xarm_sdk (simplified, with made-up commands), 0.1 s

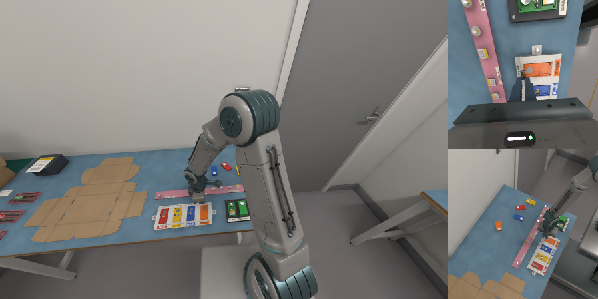R 375 239 59, 0 1 -100, -100 -6 0, 6. Base. Camera 6 146 734, 73 -4 -68, -5 -100 0
arm.set_servo_cartesian([374.6, 238.7, 59.2, -179.8, 0.3, -86.8])
arm.set_gripper_position(45)
base.move(0.0, 0.0, 0.0)

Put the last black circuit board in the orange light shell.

arm.set_servo_cartesian([343.4, 244.1, 48.4, -179.9, 0.3, -88.0])
arm.set_gripper_position(52)
